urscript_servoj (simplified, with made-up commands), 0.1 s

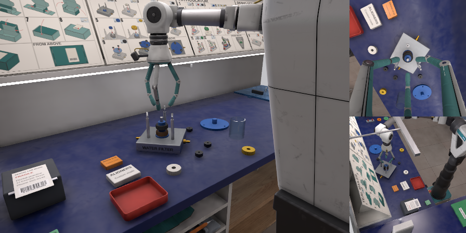R joints 86 37 -83 74 -95 93 -95, 616 -171 160, 0 0 -100, 67 -74 0, 54, tips 0 -33 200, 29 16 199, -29 17 199. Torso joints 451. Base. Camera -56 272 408, 75 -56 -35, -60 -80 -2
servoj([1.4943, 0.6440, -1.4475, 1.2919, -1.6555, 1.6216, -1.6664])
rq_move(177)
set_thumb([0.000, -0.033, 0.200])
set_index([0.029, 0.016, 0.199])
set_middle([-0.029, 0.017, 0.199])
set_torso([0.451])
set_base([0.000, 0.000, 0.0000])

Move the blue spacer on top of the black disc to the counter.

servoj([1.4760, 0.6446, -1.4526, 1.2890, -1.6651, 1.6013, -1.6697])
rq_move(185)
set_thumb([0.000, -0.029, 0.200])
set_index([0.026, 0.015, 0.199])
set_middle([-0.026, 0.015, 0.199])
set_base([0.000, 0.000, -0.0002])
